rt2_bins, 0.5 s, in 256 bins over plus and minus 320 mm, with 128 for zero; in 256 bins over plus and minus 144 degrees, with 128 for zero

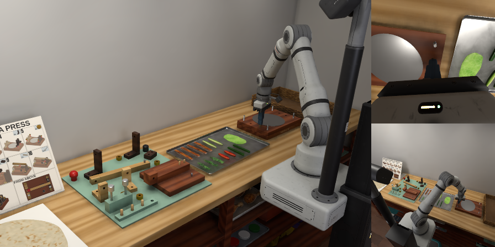R 519 -280 73, 0 -1 -100, -20 98 -1, 0. Base. Camera -606 1355 890, 66 -64 -40, -69 -73 4

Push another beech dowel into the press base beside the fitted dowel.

0 123 162 137 128 128 128 185 128 128 128
